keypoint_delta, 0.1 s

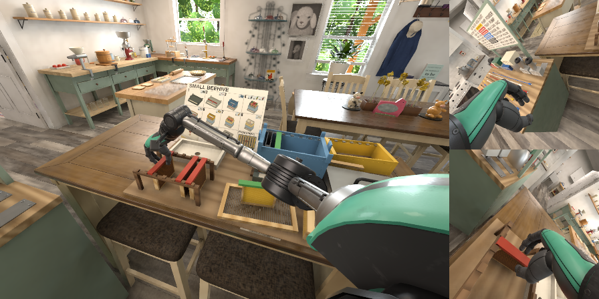R -218 399 515, 6 98 17, -95 0 31, 32, tips 15 24 124, 24 70 126, 6 70 125, -10 40 66, -21 39 60. L -523 147 -34, 0 100 0, 59 0 -81, 25, tips 15 -26 125, 24 -67 126, 7 -67 126, -10 -40 66, -21 -39 59. Base. Head -36 32. Camera 1419, 1 56 83, 100 -2 0

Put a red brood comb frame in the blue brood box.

R500500500496500501504500498t500502500i500497500m500497500r500500500l500500500 L500500500503500496498500503t500500500i500500500m500500500r500500499l501500500
